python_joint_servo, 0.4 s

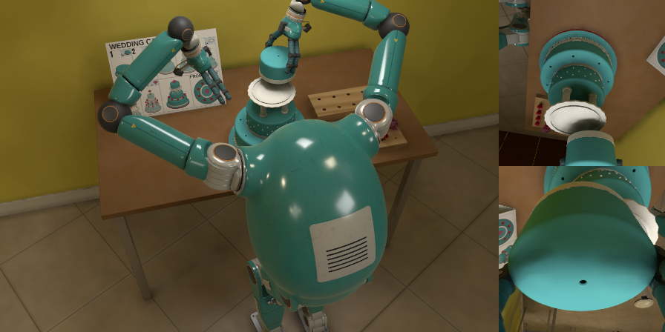R joints 133 72 -76 97 -53 86 48, 484 -110 1057, -6 36 -93, -98 -20 -1, 116, tips 0 -67 146, 12 66 147, -12 66 147. L joints 115 77 -42 113 -59 98 80, 419 148 1083, 4 -34 -94, 99 12 0, 126, tips 0 102 126, 12 -102 129, -12 -102 128. Torso joints 370. Base. Camera -763 486 2104, 61 -24 -76, -37 -93 0
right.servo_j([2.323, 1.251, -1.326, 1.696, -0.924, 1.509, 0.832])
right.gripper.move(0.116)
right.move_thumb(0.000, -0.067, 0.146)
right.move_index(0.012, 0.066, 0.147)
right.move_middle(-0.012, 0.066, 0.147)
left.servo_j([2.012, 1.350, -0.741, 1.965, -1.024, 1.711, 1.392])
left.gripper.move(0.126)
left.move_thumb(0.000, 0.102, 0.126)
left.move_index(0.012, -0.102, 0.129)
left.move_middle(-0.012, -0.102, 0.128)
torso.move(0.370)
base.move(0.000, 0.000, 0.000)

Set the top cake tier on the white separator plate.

right.servo_j([2.346, 1.183, -1.310, 1.807, -0.884, 1.472, 0.831])
right.gripper.move(0.101)
right.move_thumb(0.000, -0.033, 0.149)
right.move_index(0.012, 0.038, 0.150)
right.move_middle(-0.012, 0.038, 0.150)
left.servo_j([2.032, 1.361, -0.767, 1.966, -1.015, 1.698, 1.386])
left.move_thumb(0.000, 0.102, 0.125)
left.move_index(0.012, -0.103, 0.129)
left.move_middle(-0.012, -0.102, 0.129)
